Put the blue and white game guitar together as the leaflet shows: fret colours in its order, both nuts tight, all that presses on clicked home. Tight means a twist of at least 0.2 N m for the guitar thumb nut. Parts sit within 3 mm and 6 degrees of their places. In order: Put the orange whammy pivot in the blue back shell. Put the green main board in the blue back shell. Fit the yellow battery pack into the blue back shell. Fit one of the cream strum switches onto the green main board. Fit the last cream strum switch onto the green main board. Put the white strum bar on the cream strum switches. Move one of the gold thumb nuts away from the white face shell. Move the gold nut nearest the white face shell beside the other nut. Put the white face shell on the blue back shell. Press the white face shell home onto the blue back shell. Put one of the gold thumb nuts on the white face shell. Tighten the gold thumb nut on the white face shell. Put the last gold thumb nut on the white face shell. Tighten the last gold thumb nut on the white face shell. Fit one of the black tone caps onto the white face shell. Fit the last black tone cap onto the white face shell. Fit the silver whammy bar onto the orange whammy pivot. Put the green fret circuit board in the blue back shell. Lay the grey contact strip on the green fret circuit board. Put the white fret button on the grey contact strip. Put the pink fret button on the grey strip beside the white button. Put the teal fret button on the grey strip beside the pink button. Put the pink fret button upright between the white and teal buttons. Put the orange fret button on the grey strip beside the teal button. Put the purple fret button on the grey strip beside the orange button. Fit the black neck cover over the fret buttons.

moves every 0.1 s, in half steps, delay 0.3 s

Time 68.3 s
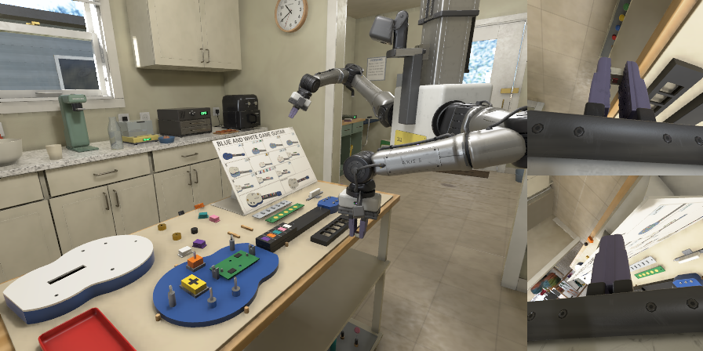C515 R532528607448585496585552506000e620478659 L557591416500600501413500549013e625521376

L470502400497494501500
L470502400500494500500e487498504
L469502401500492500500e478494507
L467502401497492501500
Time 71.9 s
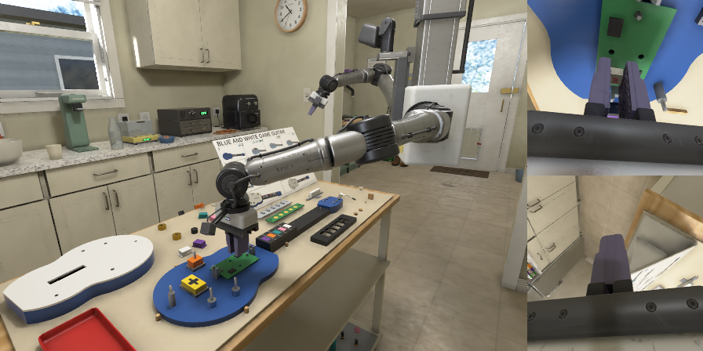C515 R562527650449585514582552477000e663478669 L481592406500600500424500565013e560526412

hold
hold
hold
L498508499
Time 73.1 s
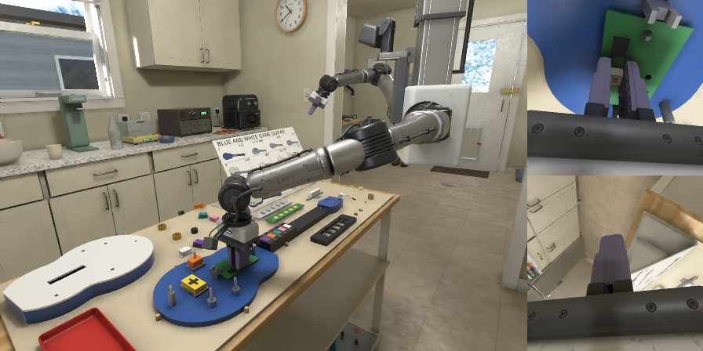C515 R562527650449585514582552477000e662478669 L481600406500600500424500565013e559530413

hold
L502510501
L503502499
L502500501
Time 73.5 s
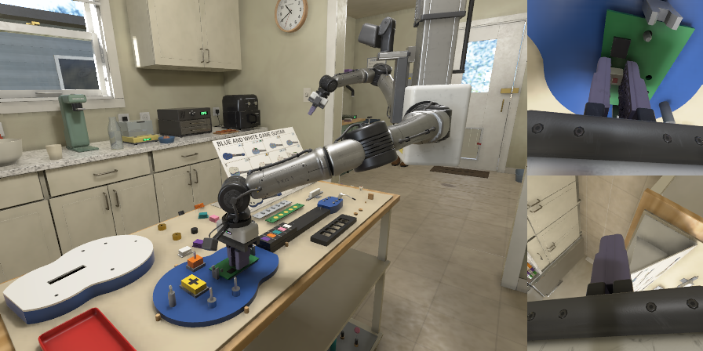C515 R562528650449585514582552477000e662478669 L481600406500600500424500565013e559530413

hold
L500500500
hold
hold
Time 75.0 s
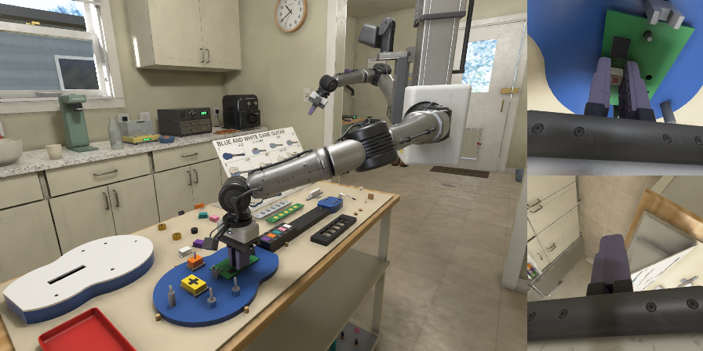C515 R562527650449585514582552477000e663478669 L481600405500600500424500565013e559530413

hold
L500494500
L500482500
L504464506
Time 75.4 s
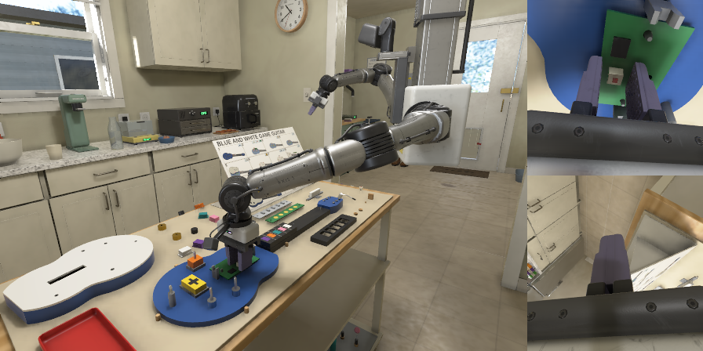C515 R562527650449585514582552477000e663478669 L481600405500600500424500565028e559530413

L512442517500498500500
Re500500500 L524438537501496498500e529462470
L541454561501494498500e538468465
L552474583500494500500e538482465
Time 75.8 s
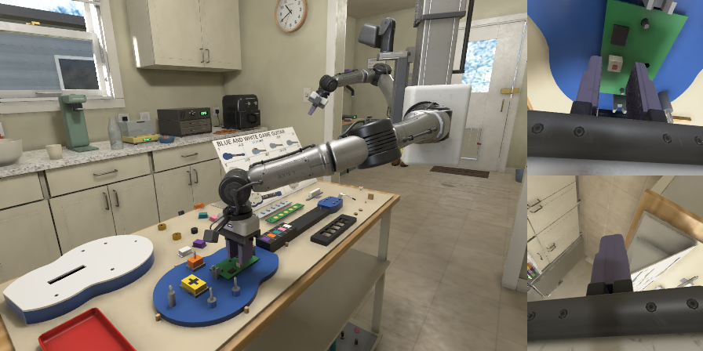C515 R562527650449585514582552477000e663478669 L482592407499600500423500564028e562527410

L558492590500496500500e534488472
L558502590501496498500
L556504589501494498500
L556504589501494498500
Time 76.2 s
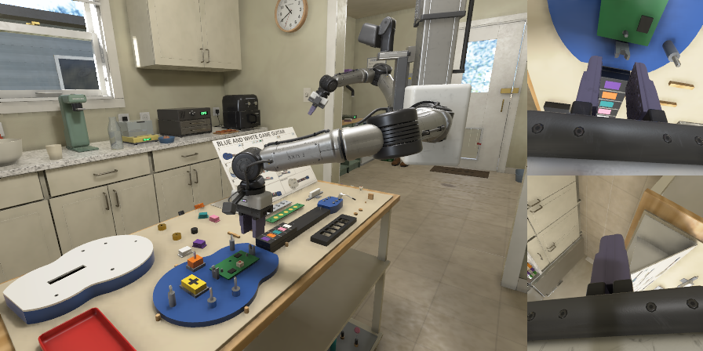C515 R562528650449585514582552477000e663478669 L494586426499600499421500561028e570521402

L559504591501496498500
L558504590501496498500
L558504590501494498500
L557504592501494498500e485490512
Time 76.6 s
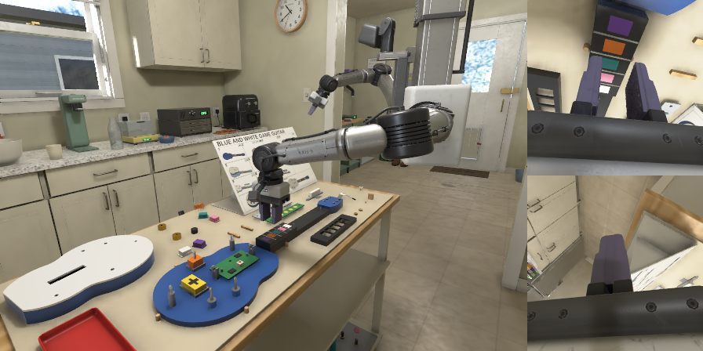C515 R562527650449585514582552477000e663478669 L505586443500600499419500558028e573522400

L557504592503496499500
L556504589502496501500
L559506588500494500500
L560504589
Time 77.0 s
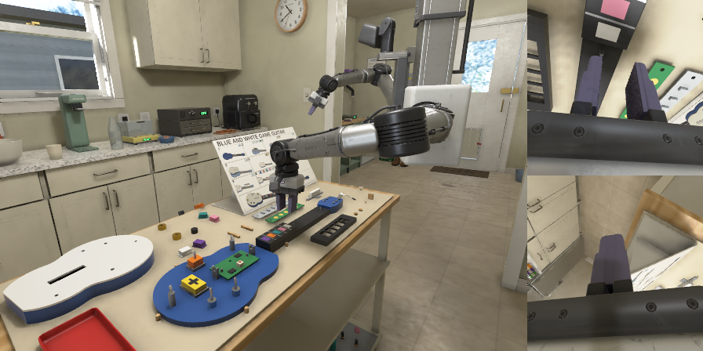C515 R562527650449585514582552477000e663478669 L519587464500600500416500555028e570520403

L561502587501496498500e461490536
L564502582501494498500
L568502579501494498500
L573504577501496498500
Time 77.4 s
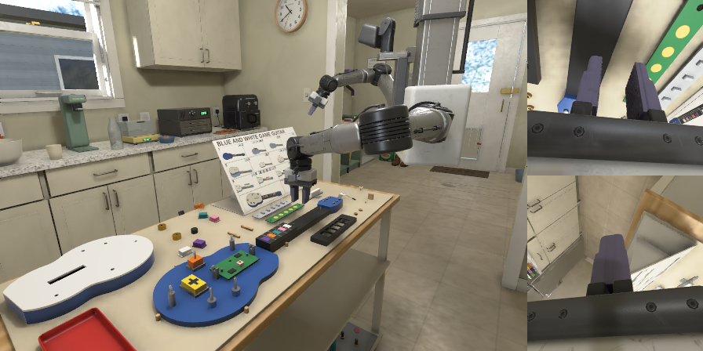C515 R562527650449585514582552477000e662478669 L533587483500600500414500551028e563520409

L576504576500496500500
L577504573500496500500e453498566
L577502570501494498500e454498573
L577502570501494498500e453500579
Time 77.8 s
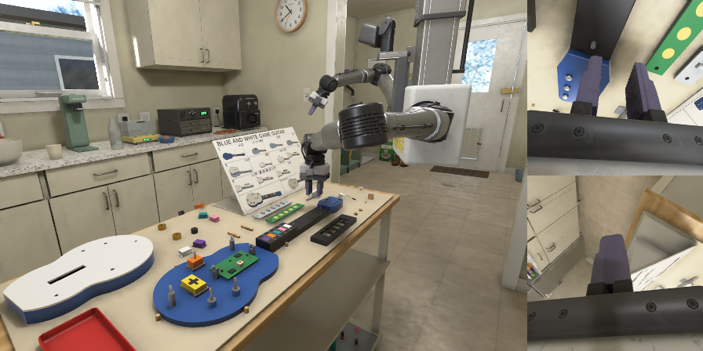C515 R562528650450585514582552477000e662478669 L547588498500600499413500548028e553520420

L577502570501496498500
L577504573500496500500
L577504573502494501500
L578502571503494499500
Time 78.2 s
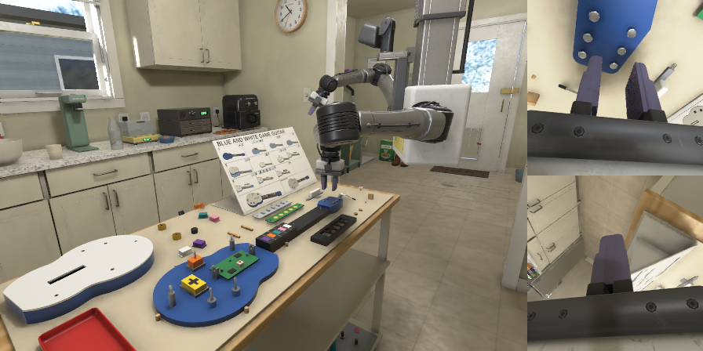C515 R562527650450585514582552477000e662478669 L566588516500600499411500545028e543520438

L577502570501496498500
L577504570500496500500e485516631
L577502573500494500500e494514636
L577502570e505520628
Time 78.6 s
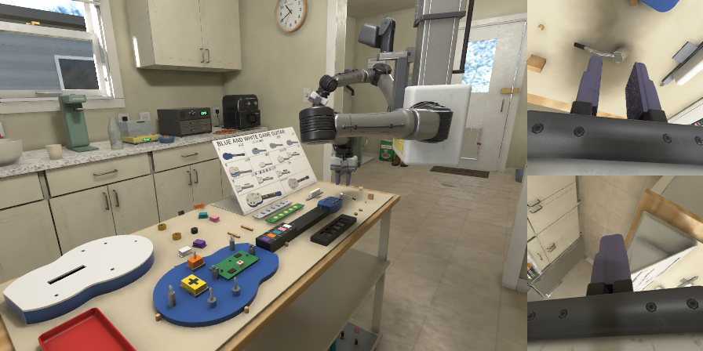C515 R562527650450585514582552477000e662478669 L581589529500600500409500542028e536524464

L574502567501496498500e516518623
L561502556501496498500e517516596
L541502539e518510567
L521502520500498500500e508508533
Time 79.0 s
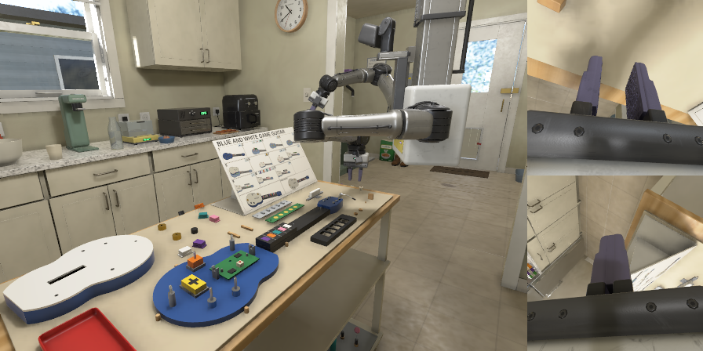C515 R562528650450585514582552477000e662478669 L598590545500600500408500538028e537527493

L508500506e504504513
hold
hold
hold
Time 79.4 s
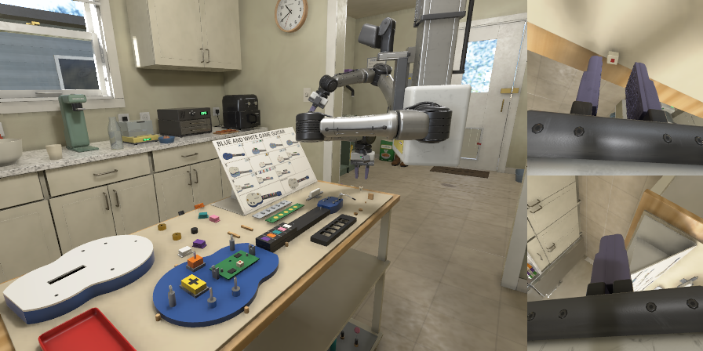C515 R562527650449585514582552477000e662478669 L604590550500600500407500537028e539529503

L500512504
L502524510
L505538516500502500500
L507548517
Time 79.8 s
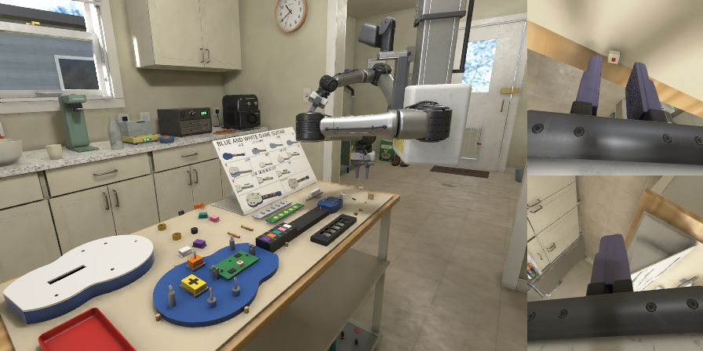C515 R562528650449585514582552477000e662478670 L604592551500600500407500537028e539529503

L505546512
L502536505
L499522502
L500514500
